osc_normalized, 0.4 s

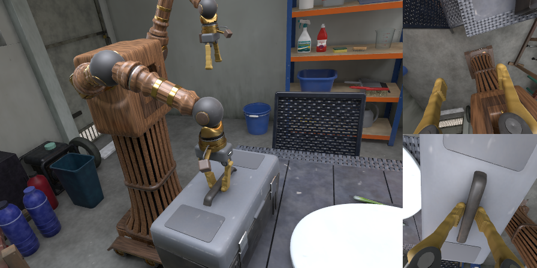R 590 -427 200, 3 -1 -100, -99 15 -3, 21. L 408 91 392, 0 0 -100, 0 -100 0, 100. Camera 818 -948 658, -39 79 -47, 92 38 -13

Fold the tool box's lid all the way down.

[-0.001, -0.002, -0.034, 0.007, 0.001, -0.004, 0.99, 0.000, 0.000, 0.000, 0.000, 0.000, 0.000, -1.00]
